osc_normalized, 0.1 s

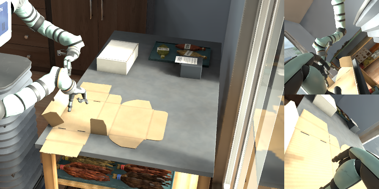R 436 -17 68, 0 0 -100, 56 83 0, 56, tips 13 -8 104, 13 84 105, 5 37 62. L 323 149 108, 11 -59 -80, -16 78 -60, 27, tips 13 -12 91, 13 -67 92, 5 -36 63. Base. Camera 942 -1353 982, -15 84 -51, 98 20 4

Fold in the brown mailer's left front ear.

[0.001, -0.002, -0.061, 0.000, 0.000, 0.000, -0.37, 0.000, 0.000, 0.000, 0.000, 0.000, 0.000, 0.000, 0.000, 0.000, -0.024, 0.010, -0.037, 0.000, 0.000, 0.000, 0.32, 0.000, 0.000, 0.000, 0.000, 0.000, 0.000, 0.000, 0.000, 0.000, 0.000, 0.000, 0.000]
